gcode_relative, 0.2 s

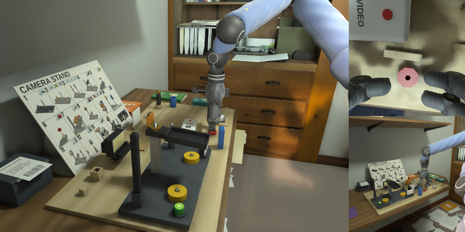R 301 -654 49, 0 0 -100, -71 -71 0, 41, tips 0 -32 159, 15 31 160, -15 31 160. Base. Camera 913 -4 461, -51 -77 -39, -83 56 0

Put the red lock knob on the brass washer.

G91 G1 X0.8 Y-0.4 Z-11.7 A0.0 B0.1 C-2.0 S41.0
